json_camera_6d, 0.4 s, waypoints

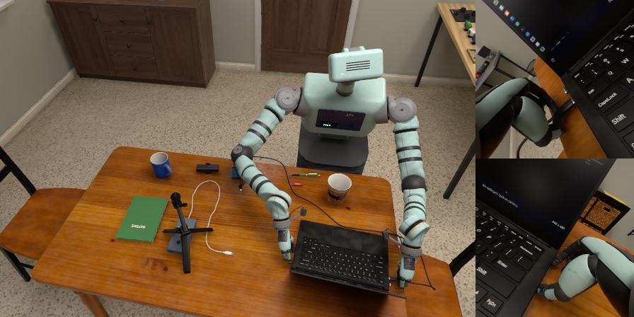R 195 349 1269, 36 73 58, -26 68 -69, 22, tips 13 16 104, 12 63 105, 5 37 62. L 545 417 1193, 4 72 70, 18 -69 70, 0, tips 14 -31 90, 16 -44 92, 6 -38 52. Base. Camera 1151, -4 -72 -69
{"right": {"position": [0.195, 0.349, 1.269], "rotation": [0.896, -0.102, -0.433, -0.256, 0.679, -0.688], "gripper": 0.022, "thumb": [0.013, 0.016, 0.104], "index": [0.012, 0.063, 0.105], "middle": [0.005, 0.037, 0.062]}, "left": {"position": [0.545, 0.417, 1.193], "rotation": [-0.982, -0.100, 0.158, 0.183, -0.689, 0.701], "gripper": 0.000, "thumb": [0.014, -0.031, 0.090], "index": [0.016, -0.044, 0.092], "middle": [0.006, -0.038, 0.052]}, "base": [0.000, 0.000, 0.000]}

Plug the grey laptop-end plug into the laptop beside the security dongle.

{"right": {"position": [0.199, 0.350, 1.268], "rotation": [0.896, -0.108, -0.431, -0.251, 0.677, -0.692], "gripper": 0.021, "thumb": [0.014, 0.017, 0.105], "index": [0.014, 0.062, 0.105], "middle": [0.005, 0.037, 0.062]}, "left": {"position": [0.539, 0.415, 1.193], "rotation": [-0.982, -0.102, 0.159, 0.185, -0.688, 0.702], "gripper": 0.000, "thumb": [0.016, -0.042, 0.085], "index": [0.018, -0.034, 0.085], "middle": [0.006, -0.038, 0.052]}, "base": [0.000, 0.000, 0.000]}
